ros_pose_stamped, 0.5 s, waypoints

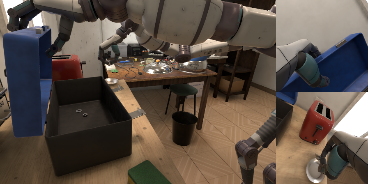R 952 -395 130, 1 0 -100, 98 -21 1, 0, tips 24 47 133, 28 66 135, 9 55 81. L 1188 -2 302, 60 -12 -79, -78 14 -61, 64, tips 22 -16 153, 29 -100 154, 6 -100 155. Camera 1040 542 361, -25 -89 -39, -96 26 1
right_pose: {position: {x: 0.9524, y: -0.3952, z: 0.1302}, orientation: {x: 0.778, y: 0.628, z: 0.004, w: 0.003}}
right_gripper: {position: 0.0000}
right_thumb: {thumb_x: 0.0243, thumb_y: 0.0467, thumb_z: 0.1327}
right_index: {index_x: 0.0277, index_y: 0.0657, index_z: 0.1353}
right_middle: {middle_x: 0.0086, middle_y: 0.0555, middle_z: 0.0811}
left_pose: {position: {x: 1.1883, y: -0.0023, z: 0.3023}, orientation: {x: -0.606, y: 0.727, z: -0.250, w: 0.205}}
left_gripper: {position: 0.0642}
left_thumb: {thumb_x: 0.0217, thumb_y: -0.0156, thumb_z: 0.1535}
left_index: {index_x: 0.0291, index_y: -0.1001, index_z: 0.1545}
left_middle: {middle_x: 0.0060, middle_y: -0.1002, middle_z: 0.1545}

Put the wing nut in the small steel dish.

right_pose: {position: {x: 0.9522, y: -0.4413, z: 0.0397}, orientation: {x: 0.781, y: 0.624, z: 0.000, w: 0.001}}
right_thumb: {thumb_x: 0.0246, thumb_y: 0.0491, thumb_z: 0.1317}
right_index: {index_x: 0.0287, index_y: 0.0627, index_z: 0.1334}
right_middle: {middle_x: 0.0086, middle_y: 0.0550, middle_z: 0.0817}
left_pose: {position: {x: 1.1889, y: -0.0021, z: 0.3018}, orientation: {x: -0.606, y: 0.727, z: -0.250, w: 0.205}}
left_gripper: {position: 0.0647}
left_thumb: {thumb_x: 0.0216, thumb_y: -0.0156, thumb_z: 0.1535}
left_index: {index_x: 0.0298, index_y: -0.1009, index_z: 0.1545}
left_middle: {middle_x: 0.0060, middle_y: -0.1004, middle_z: 0.1545}
